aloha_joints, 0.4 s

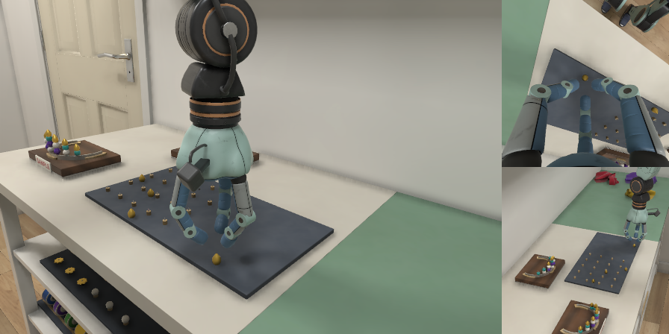R joints 18 27 128 8 18 -115, 346 -121 57, 1 0 -100, 1 100 0, 23, tips 0 -20 146, 17 10 146, -17 10 147. Torso joints 286. Base. Camera 57 -414 303, 72 60 -35, 65 -76 4
[0.319, 0.466, 2.233, 0.143, 0.314, -2.014, 0.16, 0.000, -0.020, 0.146, 0.017, 0.010, 0.146, -0.017, 0.010, 0.147, 0.286, 0.000, 0.000, 0.000]

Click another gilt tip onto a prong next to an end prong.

[0.320, 0.471, 2.234, 0.132, 0.308, -2.006, 0.16, 0.000, -0.019, 0.147, 0.017, 0.010, 0.146, -0.017, 0.010, 0.147, 0.286, 0.000, 0.000, 0.000]
